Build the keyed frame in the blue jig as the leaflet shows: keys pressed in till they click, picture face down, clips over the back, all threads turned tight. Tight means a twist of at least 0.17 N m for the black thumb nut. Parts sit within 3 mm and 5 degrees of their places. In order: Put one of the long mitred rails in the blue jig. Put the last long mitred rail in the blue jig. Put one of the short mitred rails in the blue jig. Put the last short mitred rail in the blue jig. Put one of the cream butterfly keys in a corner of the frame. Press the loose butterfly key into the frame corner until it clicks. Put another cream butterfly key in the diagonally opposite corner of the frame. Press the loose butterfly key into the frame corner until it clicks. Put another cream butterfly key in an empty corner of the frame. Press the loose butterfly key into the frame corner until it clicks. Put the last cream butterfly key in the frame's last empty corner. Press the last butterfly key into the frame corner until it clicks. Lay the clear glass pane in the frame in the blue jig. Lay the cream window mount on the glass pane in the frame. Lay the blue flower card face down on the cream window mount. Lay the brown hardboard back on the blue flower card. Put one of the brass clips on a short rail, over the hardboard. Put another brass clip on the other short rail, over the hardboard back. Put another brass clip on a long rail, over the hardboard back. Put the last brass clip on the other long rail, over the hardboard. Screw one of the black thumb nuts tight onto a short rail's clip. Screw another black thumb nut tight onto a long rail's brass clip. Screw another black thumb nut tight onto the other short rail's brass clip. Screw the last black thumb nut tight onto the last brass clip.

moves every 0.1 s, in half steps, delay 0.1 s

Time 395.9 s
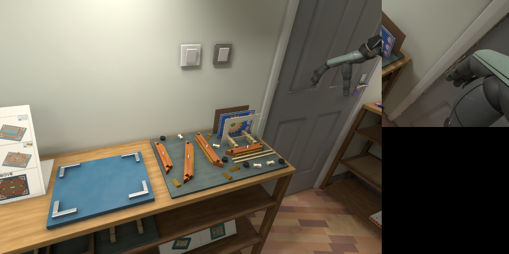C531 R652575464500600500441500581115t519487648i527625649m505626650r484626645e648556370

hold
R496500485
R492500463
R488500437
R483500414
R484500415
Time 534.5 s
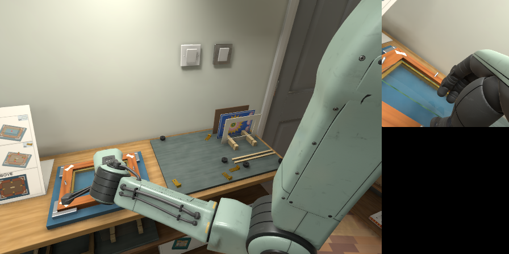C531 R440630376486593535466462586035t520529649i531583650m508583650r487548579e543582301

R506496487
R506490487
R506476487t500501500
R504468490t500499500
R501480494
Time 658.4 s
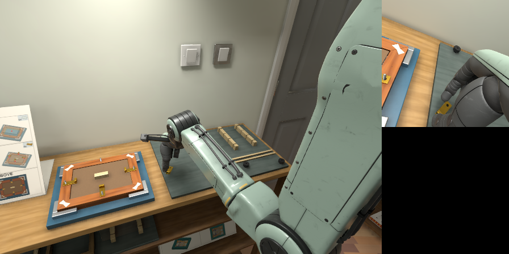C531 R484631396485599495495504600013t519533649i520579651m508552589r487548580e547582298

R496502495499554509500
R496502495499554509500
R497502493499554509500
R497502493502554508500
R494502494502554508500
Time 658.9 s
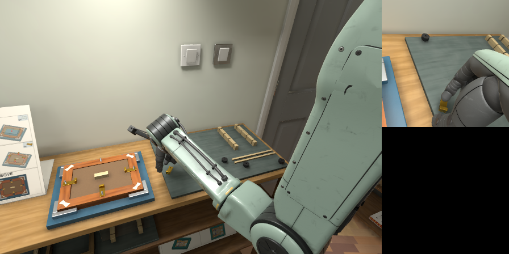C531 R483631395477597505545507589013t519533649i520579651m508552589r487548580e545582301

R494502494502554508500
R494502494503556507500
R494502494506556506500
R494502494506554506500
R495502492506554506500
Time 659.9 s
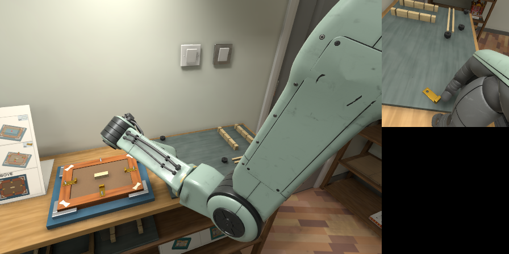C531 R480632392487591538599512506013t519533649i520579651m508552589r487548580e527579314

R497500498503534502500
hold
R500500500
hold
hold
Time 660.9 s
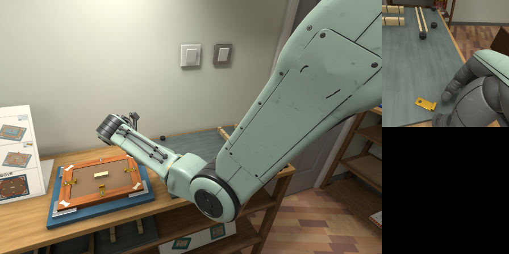C531 R485635394502592540598507479013t519533649i520579651m508552589r487548580e520576321

R503530514495506492500
R501516505
hold
hold
hold
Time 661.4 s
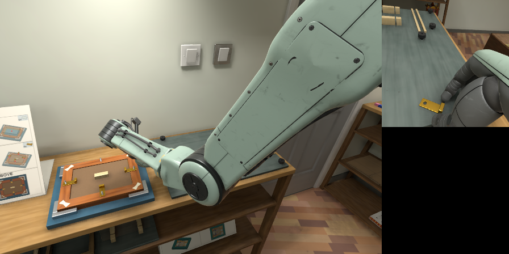C531 R486640397510593537597500475013t519533649i520579650m508552589r487548580e515573326

Rt500502500i500497500
Rt500505500i501494500
Rt500505500
Rt500505500i501493500
Rt500506500i500494500
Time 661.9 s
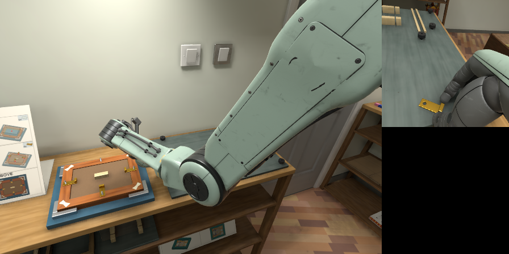C531 R487640397510593537597500475007t519537649i521574651m508552589r487548580e515573326

Ri501494500
Rt500503499i500496499
Rt501508497i502492497m500500499r500501498
Rt501513496i502488496m500500496r500500496
Rt501516495i502487495
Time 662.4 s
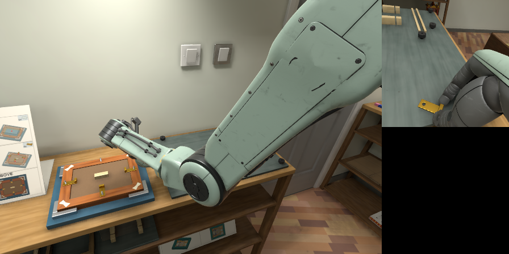C531 R486640397509593537597500475004t519538649i522569651m508552589r487548579e515573326

R503500499m500500496r500500496
R503488499501498503500i502488496m500500496r500500497
R504474498503496507500t502515496m500500496r500500497
R501466498505494508500m500500496r500501497
R501468498506494506500
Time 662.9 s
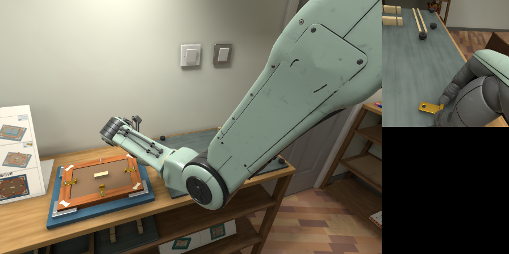C531 R487637397505592538597504477002t518540648i522570651m508553582r487548573e518575323

R500480500505496503500t503513496i502486495m500500496r500501497
R500494500
Rm500501497r500501497
hold
R500496500
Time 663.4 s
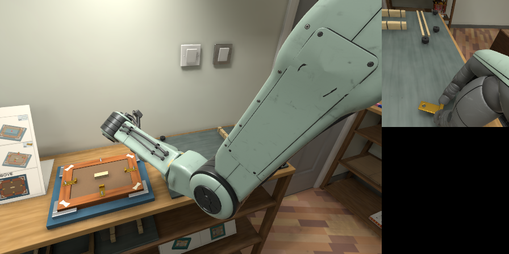C531 R487633397502591540598506479002t519540649i521569650m508553577r487550568e520576321

R498480499504496505500r500501499
R494460499508490510500
R470446496509480508500
R440444494509476505500
R407464495504476498500
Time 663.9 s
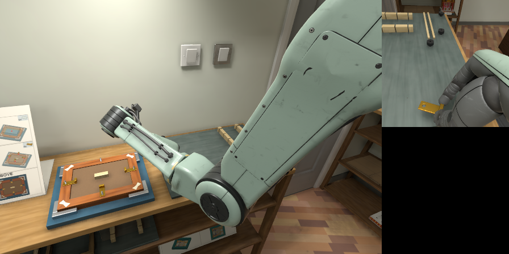C531 R483626396494589544599512488003t519540649i521569650m508554576r487551567e523577318

R388488495499478490500
R381498495497478486500
R382500494497476489500
R386498491499474495500
R391500490501472498500
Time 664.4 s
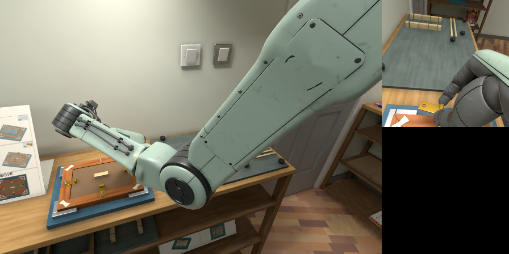C531 R454621395492590543599504510003t519540649i521569650m508554576r487551567e504570322

R404514493503474499500
R419532495502480501500
R443538498501488503500
R468534499501494503500
R489520498t504514497
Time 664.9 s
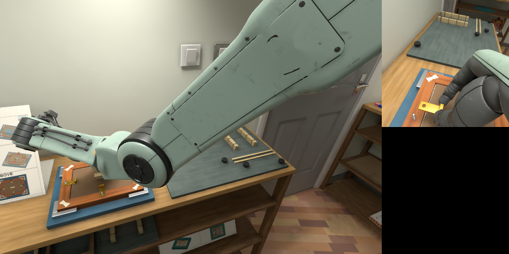C531 R429626393485589542596502529003t519540649i521569650m508554576r487551567e487559324

hold
hold
hold
hold
hold
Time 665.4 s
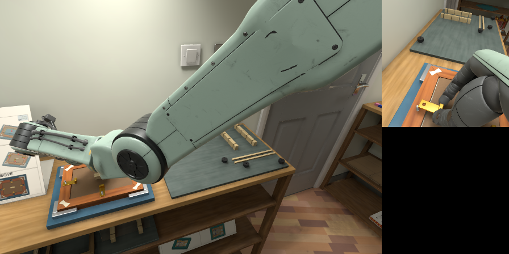C531 R428629393484589542595503530003t520539649i521569650m508554576r487551567e486558324

R501500503
hold
hold
hold
R495498509501490498500t501514496i502487496
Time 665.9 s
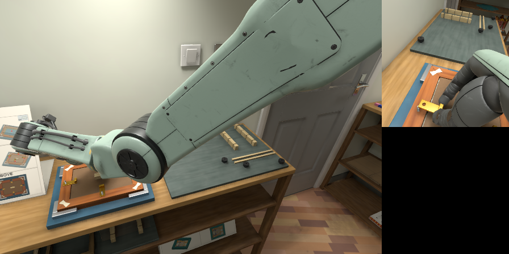C531 R428629393484589542595503530003t520539649i521569650m508554576r487551567e486558324

R492496514503482495500
R494500510502488497500
R497504505501494498500
R499506502
R500508500
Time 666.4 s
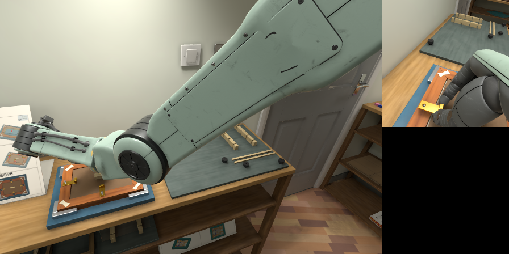C531 R427629395483589542592500539003t519540649i521569651m508554576r487551567e487559324

hold
R499502502
R498500499
hold
R501500498
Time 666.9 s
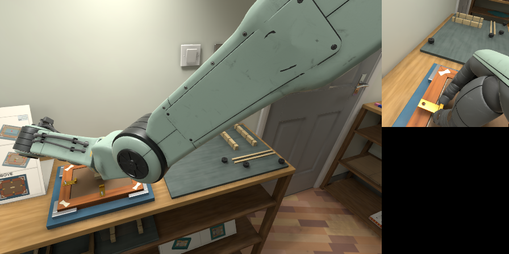C531 R426630395483589542592500539003t519540649i521569651m508554576r487551567e486558324

R503500499
R504500500
hold
R499500502
R497500501
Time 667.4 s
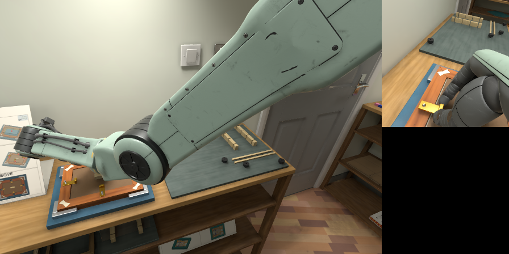C531 R427630395483589542592500539003t519540649i521569651m508554576r487551567e487559324

hold
hold
hold
hold
R501498498
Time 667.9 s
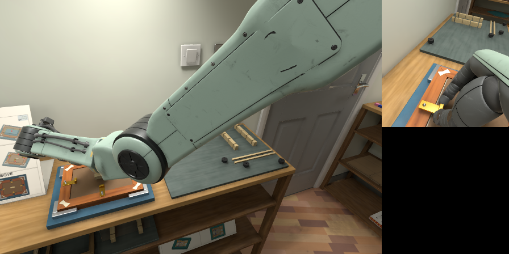C531 R427630395483589542592500539003t519540649i521569651m508554576r487551567e486558324

hold
hold
hold
R500510500
R500520500
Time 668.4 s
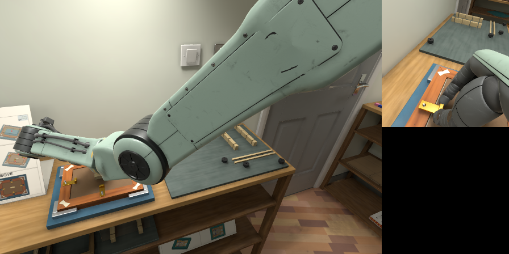C531 R427630395483589542592500539003t519540649i521569651m508554576r487551567e487559324

R500514500
hold
R500500500
hold
Rt502511497i502490497
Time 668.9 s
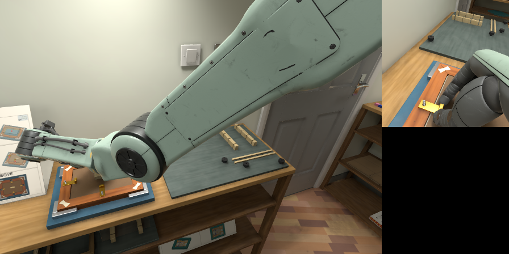C531 R427633395483589542592500539003t519540649i521569651m508554576r487551567e486558324

Rt501504499i501497499
Rt500499500i500501500
hold
Rt500499500
Rt500499500i500501500
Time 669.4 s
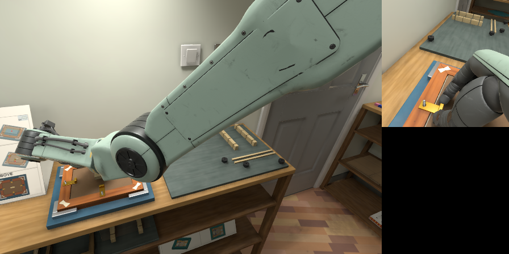C531 R427633395483589542592500539005t519538649i521571651m508554576r487551567e485558325

Rt500497500i499503500
Rt500494499i499508499m500499503r500499504
Rt500493499m500497505r500497507
Rt500497500m500499508r500497508
R500496500t500501500m500500505r500499507
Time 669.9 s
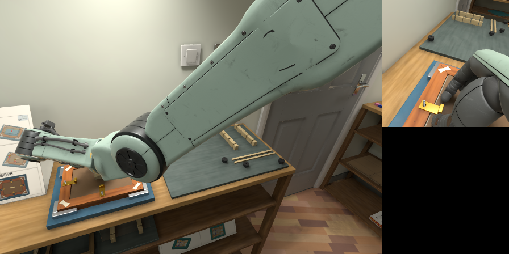C531 R427633395483589542592500539014t519532648i521579650m509552580r487549573e486558324

R500478500i500499500m500500503r500500505
R500460500i500499500m499500503
R500454500r500500502
R500456500m500500503
R500474500m500500503
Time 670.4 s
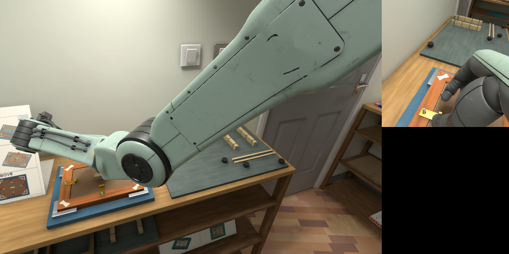C531 R427624395482589542592500539013t519534649i521579650m508552586r487548579e488560324

hold
Rm500501502
R500500500
hold
Rt500495501i500507502m499500505
Rt500481503i501521503m499502523
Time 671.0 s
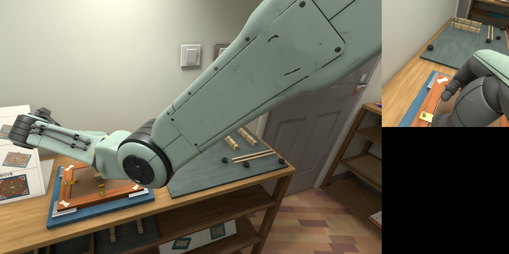C531 R427622395483589542592500539013t519533649i521579650m508552590r487548580e488560323

Rt500470502i504533501m498526548
Rt500462498i508533498m498564551
Rt500472496i507522497m501561532
Ri506512497m502536509
Rm502519500
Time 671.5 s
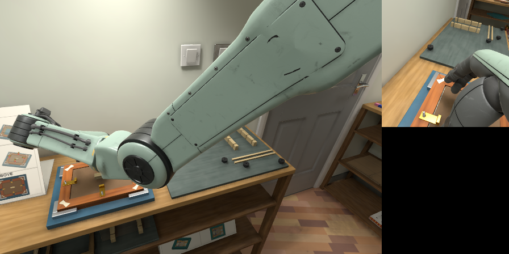C531 R427622395483589542592500539108t519490648i528622650m507612650r487548580e488560323

Rm501511500
hold
hold
hold
R512498512498498499500t500508501i500499500m500497500
R524498526495494497500t500511501i500495500m500493500
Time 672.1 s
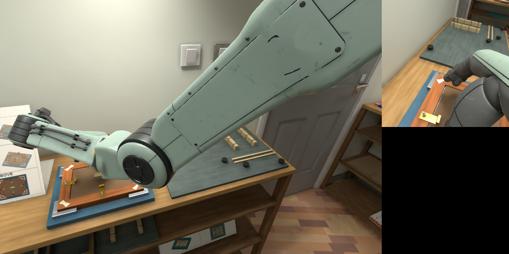C531 R427622395483589542592500539115t519487647i530621650m508626650r487548580e488560323

R536496541491490495500t500513501i500493499m500490500
R544494550491486495500t500511500i501496498m500490500
R553496558490484494500t500511500m500490500
R559496564488484493500t500510500i500496499m500490500
R562496568487484490500t500511500i500493500m500489500
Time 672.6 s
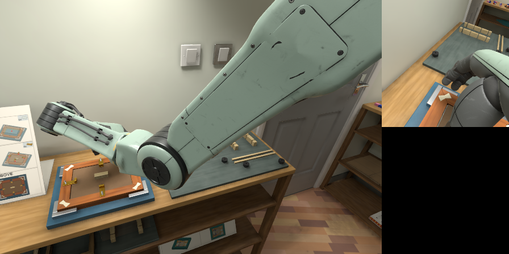C531 R437622406483593533587499548087t519505649i531611650m508612650r487548580e497565327

R563494569487482490500t500511500i500490500m500489500
R562494568490482489500t500509500i500490500m500489500
R563494569490482489500t500509500i500490500m500489500
R561494568490484489500t500508500i500490500m500489500
R560496567491484488500t500508500i500489500m500489500
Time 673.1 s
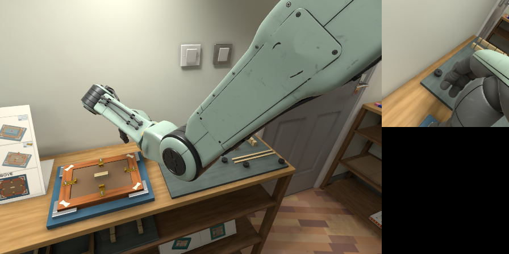C531 R454620424488597519578498563056t519521649i531598650m508594650r487548580e505566335

R557504563491484488500t500508500i500489500m500490500
R553512558492486490500t500502500i500489500m500495500
R544518550495490492500t500503500i500495500m500497500
R535524538497492493500t500501500i500499500
R525528525t501506499i500498499m500496499r500500499
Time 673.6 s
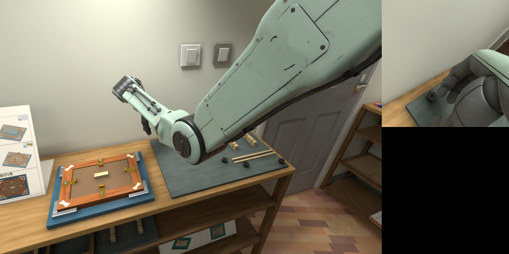C531 R469623441495599509568497573033t519530649i531581650m508582650r487548580e509564344

R514524516501498498500t500502500i500498500m500499500r500500501
R506514509i500499500r500500501
hold
hold
Rr500500499
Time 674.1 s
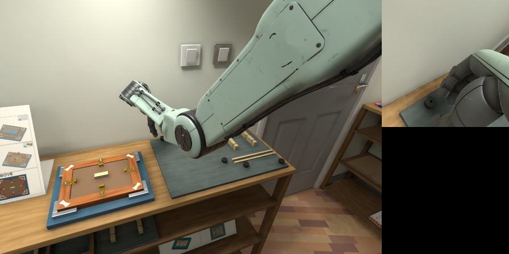C531 R473628445497600508566496575029t519532649i531580650m508580650r487548580e510563347

R501502503
R506512518
R512522533
R511534532
R507540523
R503538511
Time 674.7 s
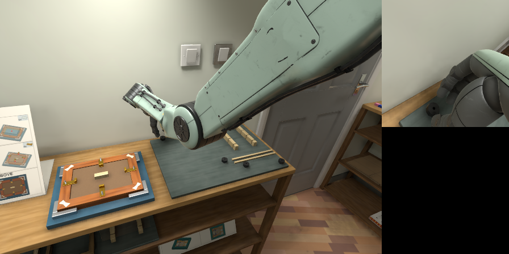C531 R475632450497600508566496575029t519532649i531580650m508580650r487548579e509559351

R500530504
R500518500
hold
hold
hold
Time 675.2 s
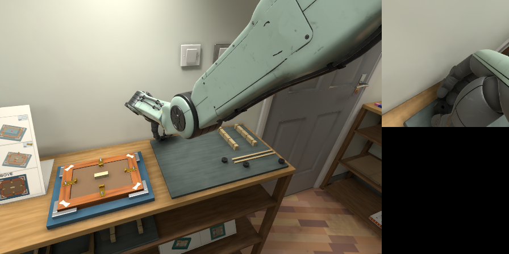C531 R475639452497600508566496575029t519532649i531580650m508580650r487548579e507556355

Rt500504500i500497500m500496500
Rt500506500i500495500m500495500
Ri500495500m500495500
Rt500505500i500495500m500495500
Rt500501500i500495500m500495500
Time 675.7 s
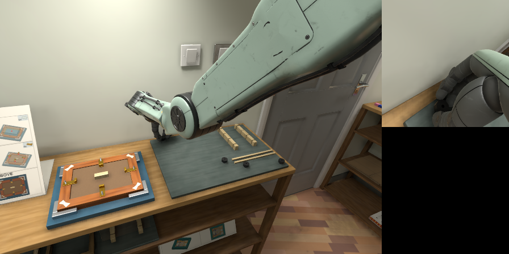C531 R476639452497600508566496575019t519537649i531576650m508575650r487548579e507556355

Rt500502499i500499499m500499499
Rt501509497i499497498m500497498r500500499
Rt502517495i499495498m500495497r500500496
Rt502519494i499492498m500492497
Ri499491498r500500496
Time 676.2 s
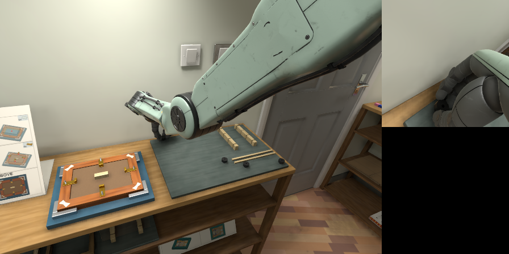C531 R476639452497600508566496575015t520540648i531575650m508573650r487548577e507556355

R500492500t501516495r500500497
R500478500r500500497
R500468500i498491497r500501497
R500464500
R500474500r500501497
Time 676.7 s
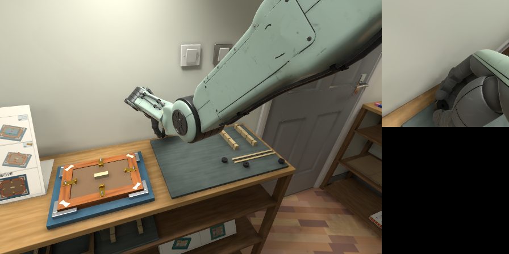C531 R476634452497600508566496575015t520540648i531574650m508573650r487549572e508558353

R500490500
Rr500501497
hold
hold
R494496482500486500500t500516495r500501499
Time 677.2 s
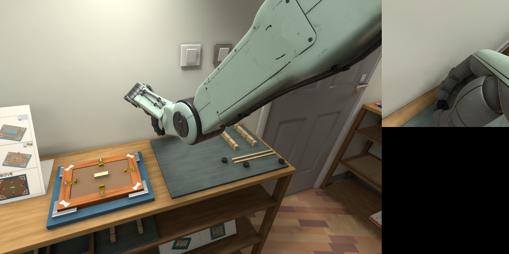C531 R475632452497600508566496575015t520540648i531574650m508573650r487550568e509559353

R490494463500470500500
R486492449500460500500
R483490443500456500500
R484490438500452500500
R481492435500446500500
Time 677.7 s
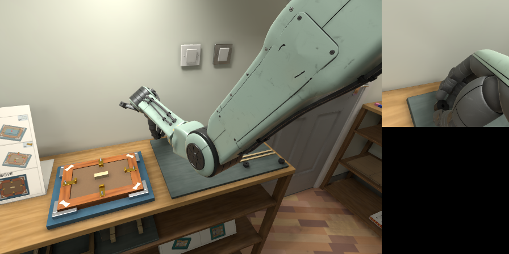C531 R471629438495600507535496594015t520540648i531574650m508573650r487551567e520571336

R481492432502444501500
R479490431502444501500
R479488431500444500500
R479490431500444500500
R479492431499444502500
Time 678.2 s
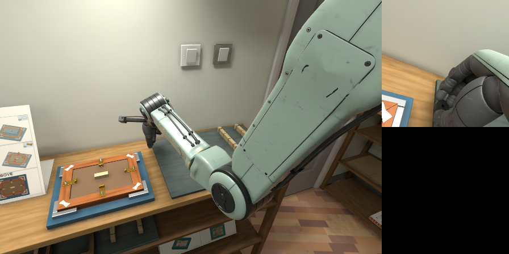C531 R466626421493600505487494599015t520540648i531574650m508573650r487551567e529578322

R479490431499444502500
R479492431499444502500
R479496431499446502500
R481504439499456502500
R484514450497472501500
